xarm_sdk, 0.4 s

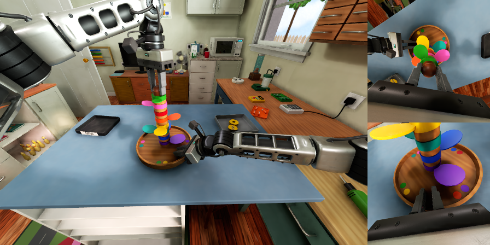R 462 83 31, 27 74 -62, 94 -34 0, 16. L 513 155 275, 0 0 -100, 50 86 0, 35. Base. Head 8 36. Camera 125 12 430, 80 11 -59, 14 -99 0
right.set_servo_cartesian([461.6, 82.8, 31.4, 179.9, -51.9, 70.1])
right.set_gripper_position(124)
left.set_servo_cartesian([513.0, 154.8, 275.3, 180.0, -0.2, 149.8])
left.set_gripper_position(270)
base.move(0.0, 0.0, 0.0)
head.move(8.0, 36.1)

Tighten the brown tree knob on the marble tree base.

right.set_servo_cartesian([460.8, 80.3, 18.6, 180.4, -50.0, 69.5])
left.set_servo_cartesian([514.9, 155.2, 275.4, 179.9, -0.2, 176.1])
left.set_gripper_position(406)
